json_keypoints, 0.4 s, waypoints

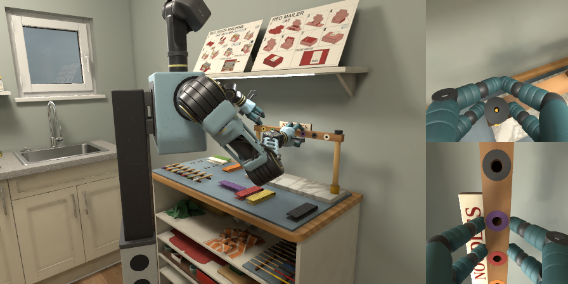R 600 184 1146, 86 50 1, 1 0 -100, 21, tips 19 -18 131, 19 19 131, -19 19 131, -19 -18 130. L 518 403 1190, 75 6 -66, 8 -100 0, 0, tips 19 8 126, 19 -2 124, -19 -20 130, -19 20 130. Base. Camera -85 -911 1368, 25 95 -20, 96 -26 -2
{"right": {"points": [495.9, 123.6, 1144.8, 599.5, 183.9, 1166.5, 599.9, 184.0, 1125.8], "thumb": [18.8, -18.0, 130.9], "index": [18.6, 18.8, 130.6], "middle": [-18.6, 18.7, 130.6], "ring": [-18.6, -18.1, 130.3]}, "left": {"points": [427.6, 394.9, 1268.9, 518.5, 392.6, 1189.9, 516.8, 412.6, 1190.0], "thumb": [18.6, 8.2, 126.2], "index": [18.6, -1.9, 124.0], "middle": [-18.6, -19.9, 130.0], "ring": [-18.6, 20.3, 130.4]}, "base": [0.0, 0.0, 0.000]}

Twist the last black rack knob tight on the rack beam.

{"right": {"points": [496.5, 124.0, 1141.6, 600.1, 184.3, 1155.3, 600.3, 184.3, 1129.4], "thumb": [18.8, 13.9, 113.8], "index": [19.6, -26.1, 98.7], "middle": [-17.6, -25.3, 100.6], "ring": [-17.6, 28.0, 92.3]}, "left": {"points": [449.1, 458.0, 1266.6, 508.9, 388.4, 1188.6, 522.5, 403.1, 1188.5], "thumb": [18.6, 12.8, 127.2], "index": [18.6, -6.7, 125.1], "middle": [-18.6, -5.1, 124.3], "ring": [-18.6, 4.9, 124.4]}}
